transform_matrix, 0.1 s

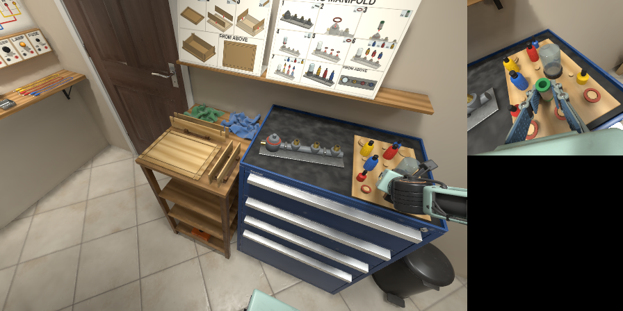R 592 -155 50, 77 -21 -60, -26 -96 0, 28. Base. Camera -6 167 607, 63 28 -72, 40 -92 0
matrix: 0.583 -0.263 0.769 0.592 -0.161 -0.965 -0.208 -0.155 0.797 -0.003 -0.604 0.050; gripper: 0.028
base: 0.000 0.000 0.000

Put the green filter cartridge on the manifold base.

matrix: 0.586 -0.249 0.771 0.593 -0.155 -0.968 -0.195 -0.149 0.795 -0.006 -0.606 0.076; gripper: 0.022
